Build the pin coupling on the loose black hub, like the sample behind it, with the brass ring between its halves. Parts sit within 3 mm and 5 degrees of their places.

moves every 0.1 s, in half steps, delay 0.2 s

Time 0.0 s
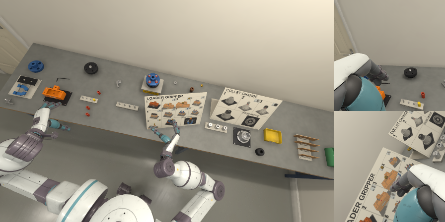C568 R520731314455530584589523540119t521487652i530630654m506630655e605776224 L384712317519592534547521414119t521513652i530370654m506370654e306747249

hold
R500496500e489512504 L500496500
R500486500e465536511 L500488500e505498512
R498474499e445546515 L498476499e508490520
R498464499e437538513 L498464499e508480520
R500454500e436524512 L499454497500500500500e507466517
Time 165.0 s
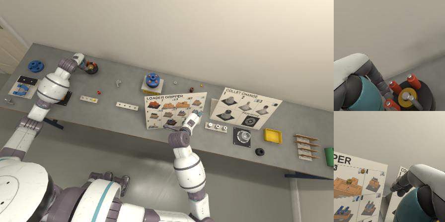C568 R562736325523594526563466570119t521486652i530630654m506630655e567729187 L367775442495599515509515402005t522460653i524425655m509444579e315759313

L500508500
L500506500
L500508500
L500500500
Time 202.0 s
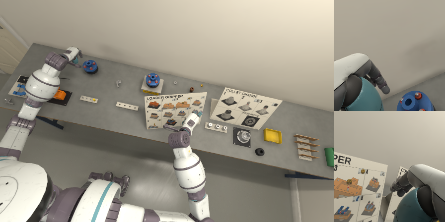C568 R561736325523594526563466570119t521486652i530630654m506630655e567729187 L369750434500598521498521402034t521480653i521405654m509445592e308753314

L490486481
L494494490
hold
hold
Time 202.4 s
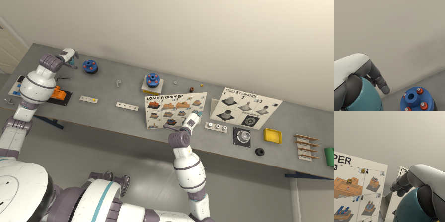C568 R562736325523594526563466570119t521486652i530630654m506630655e567728187 L367746429500598521498521402034t521480653i521405654m509445592e304753311

L502500500
hold
hold
hold
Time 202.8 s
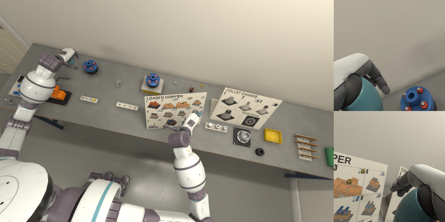C568 R562736325523594526563466570119t521486652i530630654m506630655e567728187 L366746429500598520498520402034t521480653i521405654m509445592e303753311

hold
hold
hold
hold
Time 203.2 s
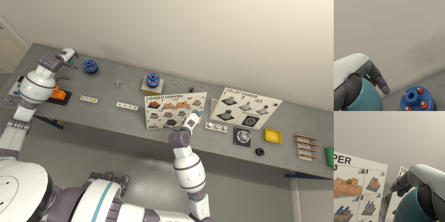C568 R562736325523594526563466570119t521486652i530630654m506630655e567728187 L367746428500598520498520402034t521480653i521405654m509445592e303753311

hold
hold
hold
hold
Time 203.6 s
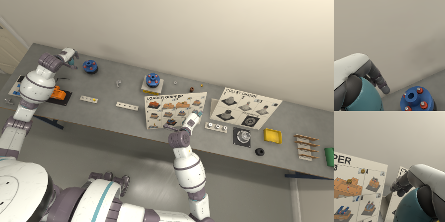C568 R562736325523594526563466570119t521486652i530630654m506630655e567728187 L367746429500598520498520402034t521480653i521405654m509445592e303753311

done
